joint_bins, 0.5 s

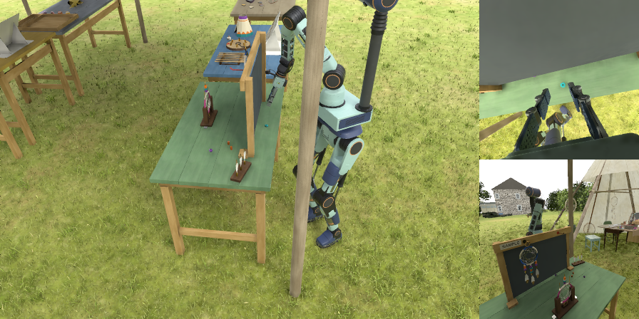R joints 42 35 -37 132 86 35 59, 214 -376 190, 33 -14 -94, -49 -87 -5, 46. Torso joints 419. Base. Camera 1136 1476 1360, -28 -73 -62, -92 39 -5

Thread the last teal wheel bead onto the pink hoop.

127 192 148 117 235 133 69 85 127 128 128 128
